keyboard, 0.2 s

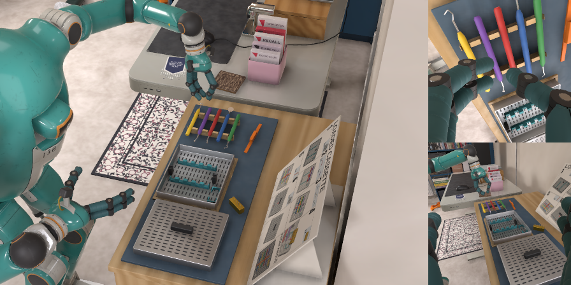R -255 1064 1009, 52 7 85, 85 1 -52, 126, tips 0 -75 146, 12 74 147, -12 74 147. L -32 1250 1568, 17 97 -19, 78 -25 -57, 13, tips 0 16 145, 12 -14 147, -12 -14 147. Base. Camera 2110, 0 68 73, 100 0 0

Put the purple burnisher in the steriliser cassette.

L> a2 f2 w5 i3 q9 j3
